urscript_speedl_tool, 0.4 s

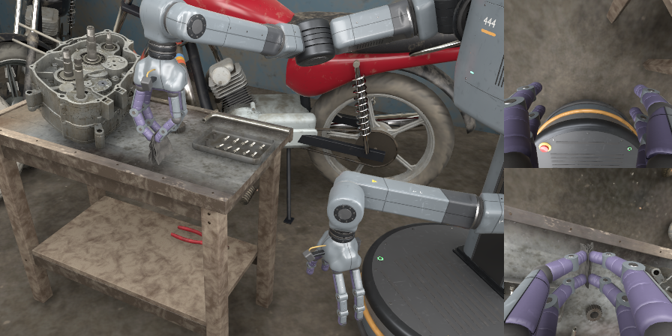R -209 498 985, -12 99 -5, -98 -11 18, 0, tips 23 -9 176, 22 10 176, -22 8 176, -22 -11 176. L 220 872 857, 0 100 0, -33 0 94, 151, tips 22 88 176, 22 -88 176, -22 -88 176, -22 88 176. Camera 1248, 1 52 86, 100 -2 0

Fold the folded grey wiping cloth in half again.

speedl(in_tool([0.047, 0.041, 0.006, -0.13, 0.13, -0.66]), a=5) # right
rq_move(255) # right
set_thumb([0.000, 0.000, 0.000]) # right
set_index([0.000, 0.000, 0.000]) # right
set_middle([0.000, 0.000, 0.000]) # right
set_ring([0.000, 0.000, 0.000]) # right
speedl(in_tool([0.000, 0.000, 0.000, 0.00, 0.00, 0.00]), a=5) # left
rq_move(0) # left
set_thumb([0.000, 0.000, 0.000]) # left
set_index([0.000, 0.000, 0.000]) # left
set_middle([0.000, 0.000, 0.000]) # left
set_ring([0.000, 0.000, 0.000]) # left
